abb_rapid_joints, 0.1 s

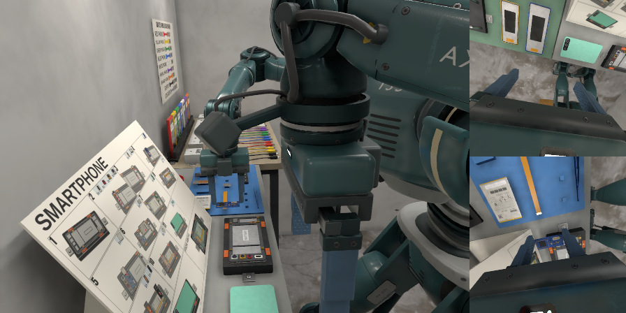R joints 103 38 -110 115 -86 76 -16, 396 -132 884, -1 -1 -100, -100 -1 1, 55. L joints 140 79 -112 129 114 -105 52, 300 315 1051, 0 0 -100, 0 -100 0, 110. Torso joints 343. Base. Camera 368 562 1248, 1 -94 -35, -100 1 -5
T_ROB_R: MoveAbsJ [102.6,38.0,-109.8,114.9,-85.6,75.7,-15.7], vmax, fine, tool0;
T_ROB_R: g_MoveTo 55.0;
T_ROB_L: MoveAbsJ [139.7,78.5,-112.1,128.7,114.4,-104.9,51.5], vmax, fine, tool0;
T_ROB_L: g_MoveTo 110.0;
Set_torso [343.2];
Set_base [0.0,0.0,0.0];

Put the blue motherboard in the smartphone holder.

T_ROB_R: MoveAbsJ [101.7,29.7,-108.1,114.4,-85.1,75.1,-7.9], vmax, fine, tool0;
T_ROB_R: g_MoveTo 49.2;
Set_base [-0.1,0.0,0.0];
